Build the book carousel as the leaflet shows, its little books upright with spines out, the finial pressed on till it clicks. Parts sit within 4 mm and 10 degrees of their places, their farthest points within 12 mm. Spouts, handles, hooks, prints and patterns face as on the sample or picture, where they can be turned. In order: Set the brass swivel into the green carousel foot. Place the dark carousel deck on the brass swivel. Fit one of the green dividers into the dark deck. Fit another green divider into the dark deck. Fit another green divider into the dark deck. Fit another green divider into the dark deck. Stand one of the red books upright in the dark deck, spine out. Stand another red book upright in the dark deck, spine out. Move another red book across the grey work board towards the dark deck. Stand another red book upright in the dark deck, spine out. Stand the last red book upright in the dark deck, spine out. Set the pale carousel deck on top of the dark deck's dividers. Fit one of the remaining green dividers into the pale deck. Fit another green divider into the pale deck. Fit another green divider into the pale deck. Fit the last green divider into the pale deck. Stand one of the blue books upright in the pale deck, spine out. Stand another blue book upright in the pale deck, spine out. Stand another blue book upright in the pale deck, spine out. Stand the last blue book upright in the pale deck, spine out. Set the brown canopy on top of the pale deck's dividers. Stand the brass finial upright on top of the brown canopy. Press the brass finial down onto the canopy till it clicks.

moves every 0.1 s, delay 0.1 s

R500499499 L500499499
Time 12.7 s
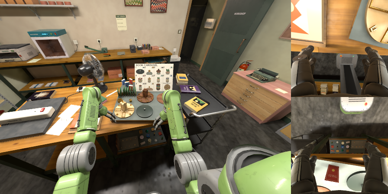C540 R535647348500600500403500477126t518426647i518574647m482574647r482426647e543612277 L427647356500600500597500524126t518574647i518426647m482426647r482574647e440599281 E486540

R500497499 L500497499
R500492499e500493501 L500492499e500493501
R500485499e500486501 L500485499e500486501
R500478498e500480501 L500478498e500480501
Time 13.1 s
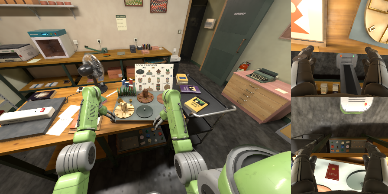C540 R535646348500600500403500477126t518426647i518574647m482574647r482426647e543612276 L427646356500600500597500524126t518574647i518426647m482426647r482574647e440600281 E486540

R500475498e500476501 L500475498e500477501
R500474498e500475502 L500474498e500475502
R500475499e500476502 L501475499e500476502
R500477499e500478502 L501477499e500477501
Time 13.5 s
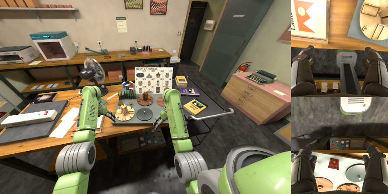C540 R535645348500600500403500477126t518426647i518574647m482574647r482426647e543612277 L427645356500600500597500524126t518574647i518426647m482426647r482574647e440600281 E486540

R500478499e500478501 L500478499e500478501
R500477499e500478501 L500477499e500478501
R500478499e500479502 L500478499e500478501
R500477499e500479502 L500477498e500478501
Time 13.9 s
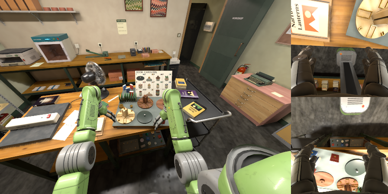C540 R535645348500600500403500477126t518426647i518574647m482574647r482426647e543610277 L427645356500600500597500524126t518574647i518426647m482426647r482574647e440598281 E486540

R500478499e500479501 L500478498e500479501
R500482498e500482501 L500482499e500481501
R501489498e500489500 L500489499e500486501
hold
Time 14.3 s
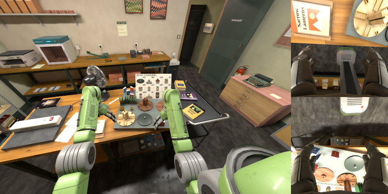C540 R535646348500600500403500477126t518426647i518574647m482574647r482426647e543611276 L427646356500600500597500524126t518574647i518426647m482426647r482574647e440598281 E486540

hold
hold
hold
hold
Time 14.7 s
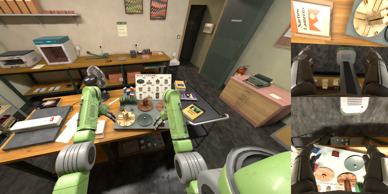C540 R536646348500600500403500477126t518426647i518574647m482574647r482426647e543611276 L427646356500600500597500524126t518574647i518426647m482426647r482574647e440598281 E486540

L501499492t500495500i500505500m500505500r500495500
L503499485t500490500i500510500m500510500r500490500
L503499483t500488500i500512500m500512500r500488500
L503498486t500490500i500511500m500511500r500489500
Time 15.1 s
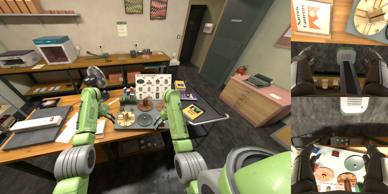C540 R536646348500600500403500477126t518426647i518574647m482574647r482426647e543611276 L427646352500600500597500523117t518567647i518434647m482434647r482566647e441599278 E486540

L501499491t500493500i500511500m500511500r500489500
Lt500495500i500511500m500511500r500489500
Lt500495500i500511500m500511500r500489500
Lt500494500i500511500m500511500r500489500
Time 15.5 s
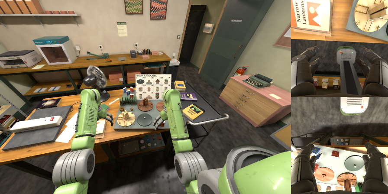C540 R535646348500600500403500477126t518426647i518574647m482574647r482426647e543611277 L428646350500600500597500524094t518557647i518447647m482447647r482553647e441600275 E486540

Lt500493500i500511500m500511500r500489500
Lt500492500i500511500m500511500r500489500
R500499498 L501498497t500491500i500510500m500510500r500490500
Lt500491500i500505500m500505500r500495500
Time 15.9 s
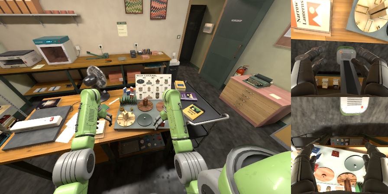C540 R535646348500600500403500477126t518426647i518574647m482574647r482426647e543611276 L428646349500600500597500524069t518547647i518461647m482461647r482539647e441600275 E486540

Lt500491500i500504500m500504500r500496500
Lt500491500
Lt500493499i500514498m500514498r500486498
Lt500499500i500501500m500501500r500499500
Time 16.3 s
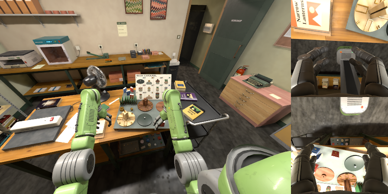C540 R535646348500600500403500477126t518426647i518574647m482574647r482426647e543611277 L428645349500600500597500524053t518536647i518467647m482467647r482533647e441600275 E486540

L500499498t500499500 B502501497
B506505487
B512511472
B519516458
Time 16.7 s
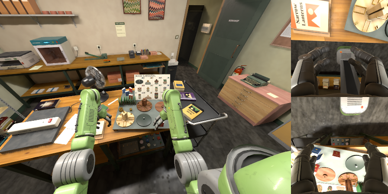C540 R535646349500600500403500477126t518426647i518574647m482574647r482426647e542611278 L427645350500600500597500524053t518535647i518466647m482466647r482534647e440600275 E486540

B525520446
B530523437
B534526430
B536527426
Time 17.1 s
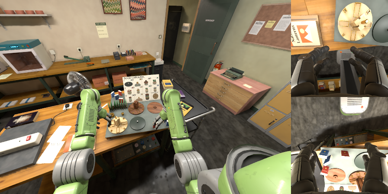C540 R535646349500600500403500477126t518426647i518574647m482574647r482426647e543611277 L428646350500600500597500524053t518535647i518466647m482466647r482534647e441600276 E486540

B535527425
B534526428
B531524433
B527521442
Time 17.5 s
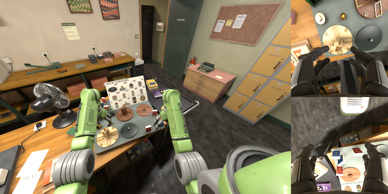C540 R536646348500600500403500477126t518426647i518574647m482574647r482426647e544611276 L428646349500600500597500523053t518535647i518466647m482466647r482534647e442600274 E486540

B522517453
B516513465
B509507479
hold
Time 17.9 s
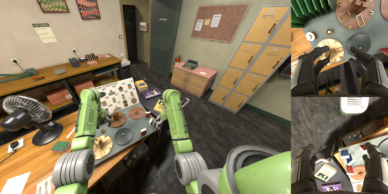C540 R536646348500600499403500477126t518426647i518574647m482574647r482426647e544611275 L428646348500600500597500523053t518535647i518466647m482466647r482534647e442600273 E486540

hold
hold
hold
hold
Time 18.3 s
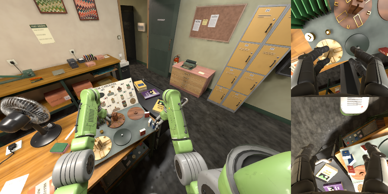C540 R535646348500600500403500477126t518426647i518574647m482574647r482426647e542611277 L428645349500600500597500524053t518535647i518466647m482466647r482534647e441600275 E486540

hold
hold
hold
hold
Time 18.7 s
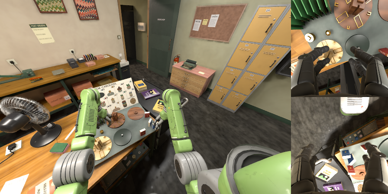C540 R536646348500600500403500477126t518426647i518574647m482574647r482426647e543611276 L428646349500600500597500524053t518535647i518466647m482466647r482534647e442600274 E486540

hold
L491503497500499500500
L480509497500497500500
L467517496500493500500
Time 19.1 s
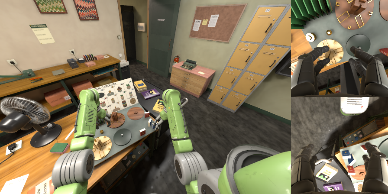C540 R535646348500600500403500477126t518426647i518574647m482574647r482426647e543611277 L425646349500600500597500525053t518535647i518466647m482466647r482534647e440600275 E486540

L459522495500490500500
L455525493501488500500
L455526492501487500500
L456526491500487501500
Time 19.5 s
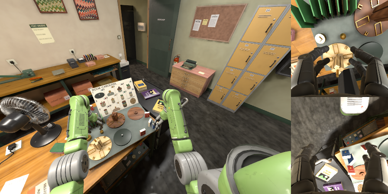C540 R536646348500600500403500477126t518426647i518574647m482574647r482426647e543611276 L406658346501600500591499541053t518535647i518466647m482466647r482534647e432606275 E486540

L458525492500488501500
L466521494501490501500
L474517495501493501500
L485512496501496501500
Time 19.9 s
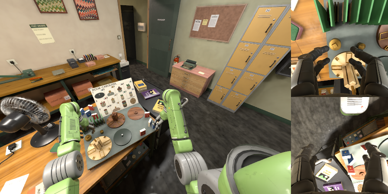C540 R536646348500600500403500477126t518426647i518574647m482574647r482426647e543611276 L391667344500600500584500554053t518535647i518466647m482466647r482534647e426610275 E486540

L493508497
L498507498500499501500
L501505499
L502503499500500500500
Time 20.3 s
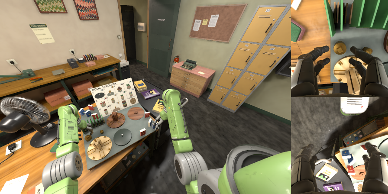C540 R536646348500600500403500477126t518426647i518574647m482574647r482426647e543611277 L389671344500600500583500556053t518535647i518466647m482466647r482534647e425612275 E486540

hold
hold
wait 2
L501502499
L501506499
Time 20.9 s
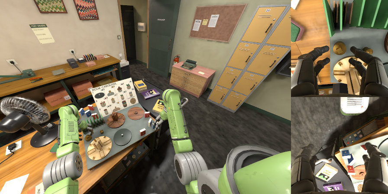C540 R536646348500600500403500477126t518426647i518574647m482574647r482426647e543611276 L389671344500600500583500556053t518535647i518466647m482466647r482534647e425612275 E486540

L500507499
L500507499
L500508499
L501509500
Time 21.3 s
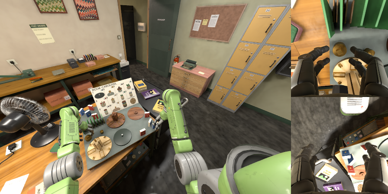C540 R536646348500600500403500477126t518426647i518574647m482574647r482426647e543611276 L389675344500600500583500556053t518535647i518466647m482466647r482534647e425613275 E486540

L501509499
L501510499
L500510499
L500509499
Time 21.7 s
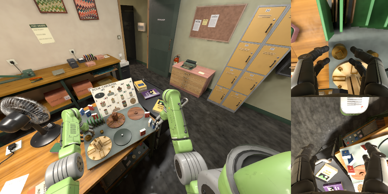C540 R536646348500600500403500477126t518426647i518574647m482574647r482426647e543611276 L389679344500600500583500556053t518535647i518466647m482466647r482534647e425615276 E486540

L500506499
L501505499
hold
hold
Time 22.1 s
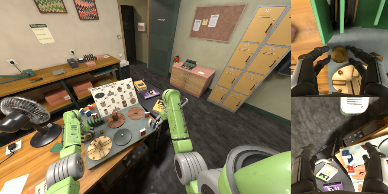C540 R536646348500600500403500477126t518426647i518574647m482574647r482426647e543611276 L389682344500600500583500556053t518535647i518466647m482466647r482534647e425616276 E486540

hold
hold
Lt500495500i500505500m500505500r500495500
hold
Lt500495500i500505500m500505500r500495500
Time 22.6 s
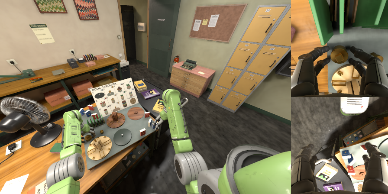C540 R536646348500600500403500477126t518426647i518574647m482574647r482426647e543611276 L389682344500600500583500556049t518533647i518467647m482467647r482533647e425616276 E486540

Lt500494500i500506500m500506500r500494500
Lt500494500i500506500m500506500r500494500
Lt500494500i500506500m500506500r500494500
Lt500494500i500506500m500506500r500494500
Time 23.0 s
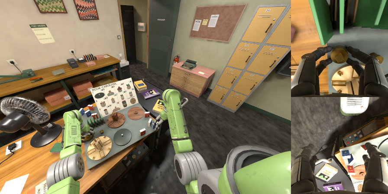C540 R536646348500600500403500477126t518426647i518574647m482574647r482426647e543611276 L389682344500600500583500556034t518525647i518475647m482475647r482525647e425616276 E486540

Lt500494500i500506500m500506500r500494500
Lt500499500i500506500m500506500r500494500
Lt500496498i500505498m500505498r500495498
Lt500490496i500514495m500514495r500487495
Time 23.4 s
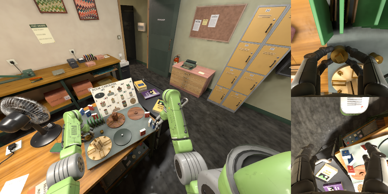C540 R536646348500600500403500477126t518426647i518574647m482574647r482426647e543611277 L389682344500600500583500556029t518523647i518477648m482478648r482522648e425616276 E486540

Lt500486495i500518493m500518493r500482493
L500497499i500517494m500517494r500483494
L501492499
L506487500500498500500
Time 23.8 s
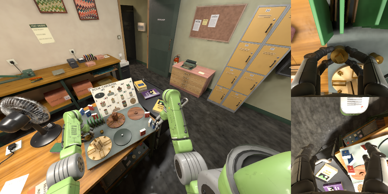C540 R536646348500600500403500477126t518426647i518574647m482574647r482426647e543611276 L389682344500600500583500556026t519520646i518479646m482479646r482520646e425616275 E486540

L513485503500495500500
L524482507500490500500
L536479510500484500500t500487495i500519493m500518493r500482493
L544479512500479500500t500486495i500521492m500521492r500480492
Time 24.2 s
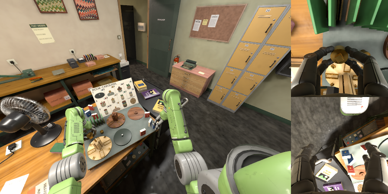C540 R536646348500600500403500477126t518426647i518574647m482574647r482426647e544611276 L398675347500600500574500567025t519520646i518479646m482479646r482520646e429615276 E486540

L548481513500476500500t499484494i500523491m500523491r500478491
L551486510500475500500t499484494
L553492506500474500500
L553497501500474499500r500478491
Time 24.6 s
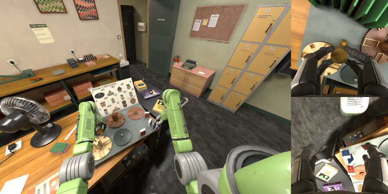C540 R535646348500600500403500477126t518426647i518574647m482574647r482426647e543611276 L419669351499600500545500589025t519520646i518479646m482480646r482520646e438616276 E486540

L553499496500474499500
L553499493500476500500
L552498492500478500500
L547497493500482499500
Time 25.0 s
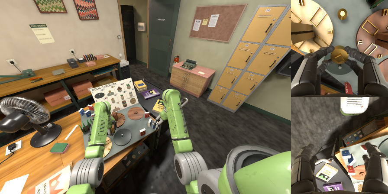C540 R535646348500600500403500477126t518426647i518574647m482574647r482426647e543611276 L442669350499600500511500599025t519520646i518479646m482480646r482520646e447620273 E486540

L539498494500487499500
L528499495500493499500
L517501496
L508503497
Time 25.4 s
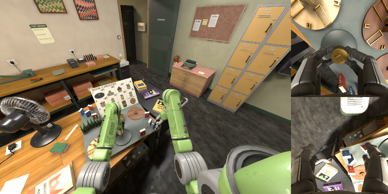C540 R535646348500600500403500477126t518426647i518574647m482574647r482426647e543611276 L454669348500600500498500600025t519520646i518479646m482480646r482520646e451622272 E486540

L503505498500500500500
L500504499
hold
L499499499
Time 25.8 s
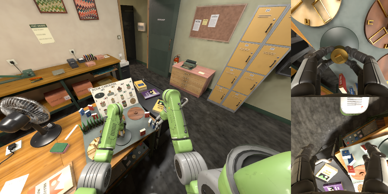C540 R535646348500600500403500477126t518426647i518574647m482574647r482426647e543611276 L455671348500600500498500600025t519520646i518479646m482480646r482520646e452623272 E486540

hold
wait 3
L500499499500501500500
L500501499500502501500
L500503498
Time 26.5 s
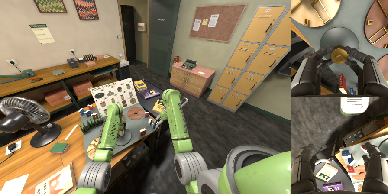C540 R535646348500600500403500477126t518426647i518574647m482574647r482426647e543611276 L455672348499600500500500600025t519520646i518479646m482480646r482520646e452623272 E486540

L500504498500500500500
L499503498
L499503499
L499503499
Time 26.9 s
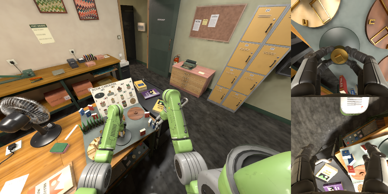C540 R535646348500600500403500477126t518426647i518574647m482574647r482426647e543611276 L455674348499600500500500600025t519520646i518479646m482480646r482520646e452624271 E486540

L500503499
L500503499
L500504499
L500504499
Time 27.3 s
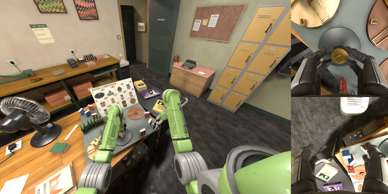C540 R535646348500600500403500477126t518426647i518574647m482574647r482426647e543611276 L455676348499600500500500600025t519520646i518479646m482480646r482520646e452625271 E486540

L500503499
L500503498
L500504498i501523490m501522491r501478491
L500504499
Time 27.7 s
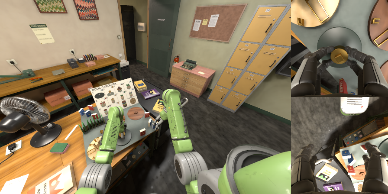C540 R535646348500600500403500477126t518426647i518574647m482574647r482426647e543611276 L455678348499600500500500600025t519520646i518479646m482480646r482520646e452626271 E486540

L499502499
L499500499
hold
L500500499
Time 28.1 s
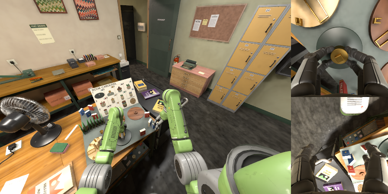C540 R535646348500600500403500477126t518426647i518574647m482574647r482426647e543611277 L455679348499600500500500600024t519520646i518479646m482480646r482520646e452626271 E486540

hold
L500501499t500491497i501513496m501513496r501487496
Lt500499500i500501500m500501500r500499500
Lt500501500i500499500m500499500r500501500
Lt500502500i500499500m500499500r500501500
Lt500502500i500499500m500499500r500502500
Lt500502500i500498500m500498500r500502500
Lt500509500i500492500m500492500r500509500
Lt499510500i500490500m500489500r500510500
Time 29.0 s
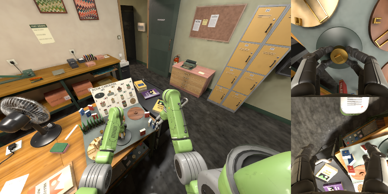C540 R535646348500600500403500477126t518426647i518574647m482574647r482426647e543611277 L455679348499600500500500600035t519525646i518475647m482475647r482524646e452626271 E486540

Lt499507500m500491500r500507500
Li500497500m500497500
hold
Li500501500
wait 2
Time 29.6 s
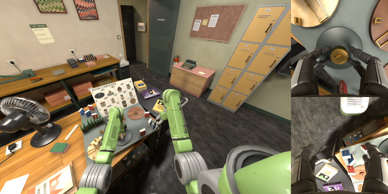C540 R535646348500600500403500477126t518426647i518574647m482574647r482426647e543611276 L455679348499600500500500600048t518532646i518468647m482468647r482531647e452626271 E486540

hold
hold
L499499499
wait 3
L500491499t500503500i500497500m500497500r500504500
L500483499
L500480499r500503500
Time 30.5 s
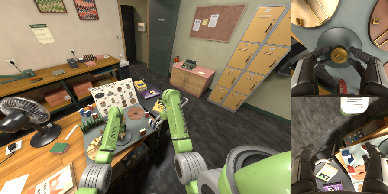C540 R535646348500600500403500477126t518426647i518574647m482574647r482426647e543611277 L455676348499600500500500600052t518534646i518466647m482466647r482533647e452625271 E486540

L500481499500501500500i500499500
L499484502500504500500
L496486506500508501500
L492485514500516502500
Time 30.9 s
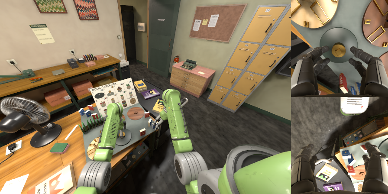C540 R535646348500600500403500477126t518426647i518574647m482574647r482426647e543611277 L455669350499600500506500600053t518535646i518465647m482465647r482534646e452621274 E486540

L489482522501524503500
L487482526501530504500
L487482527502533504500
L486484527503534504500
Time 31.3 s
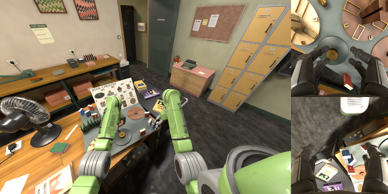C540 R535646348500600500403500477126t518426647i518574647m482574647r482426647e543611276 L449662360494600503545500589053t518535646i518465647m482465647r482534646e451612282 E486540

L484487527503534504500
L482489526504534503500
L482488526505535503500
L481489526505535503500
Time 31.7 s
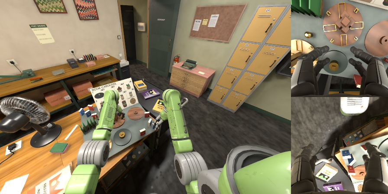C540 R535646348500600500403500477126t518426647i518574647m482574647r482426647e543611276 L442657373493599511583500556053t518535646i518465647m482465647r482534646e448606289 E486540

L481489526505533502500
L482490525504529501500
L484491522504524501500
L487494517503517500500
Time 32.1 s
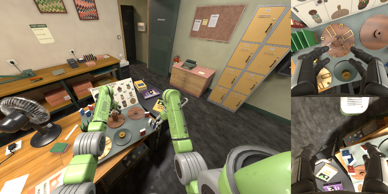C540 R535646348500600500403500477126t518426647i518574647m482574647r482426647e543611276 L435653384497598518599500516053t518535646i518465647m482465647r482534646e444600295 E486540

L491498511503511500500
L495502505502506500500
L499505500
hold
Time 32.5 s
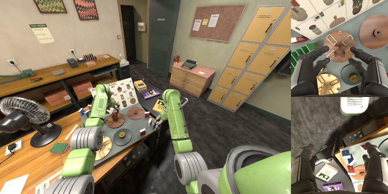C540 R536646348500600500403500477126t518426647i518574647m482574647r482426647e543611276 L433653387499598520600500505053t518535646i518465647m482465647r482534646e442598297 E486540

L500501498
hold
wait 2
L500502498
L500506498
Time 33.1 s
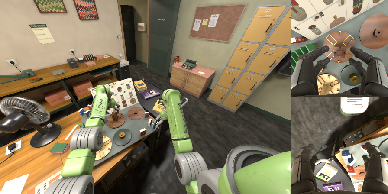C540 R535646348500600500403500477126t518426647i518574647m482574647r482426647e543611276 L433654387499598521600500505053t518535646i518465647m482465647r482534646e442599297 E486540

L500511498
L500514498
L500517498
L500518498
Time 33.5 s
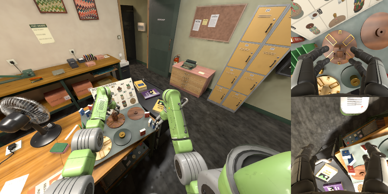C540 R535646348500600500403500477126t518426647i518574647m482574647r482426647e543611276 L433659387499598521600500505053t518535646i518465647m482465647r482534646e442600297 E486540

L500514498
L500510498
L500505498
hold
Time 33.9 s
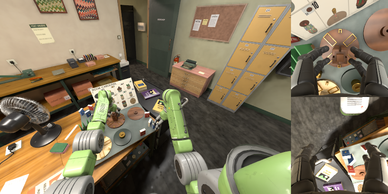C540 R535646348500600500403500477126t518426647i518574647m482574647r482426647e543611276 L433665387499598521600500505053t518535646i518465647m482465647r482534646e442603297 E486540

hold
Lt500497500i500503500m500503500r500497500
Lt500495500i500505500m500505500r500495500
Li500505500
Lt500495500i500505500m500505500r500495500
